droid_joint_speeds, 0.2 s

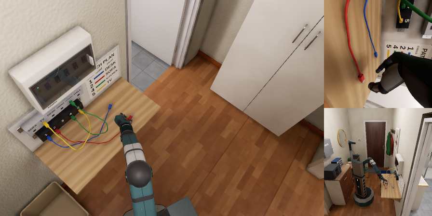R joints 103 45 97 -19 -61, -115 -673 66, -63 -39 -67, 53 -85 0, 20, tips 15 22 124, 15 72 125, 6 43 74. Torso joints 614. Base. Camera 109 -67 1373, -30 -39 -87, -89 44 11

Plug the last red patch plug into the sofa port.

[0.02, 0.16, -0.11, -0.05, -0.01, 0.79, 0.000, 0.000, 0.000, 0.000, 0.000, 0.000, 0.000, 0.000, 0.000, 0.000, 0.000, 0.000, 0.00]
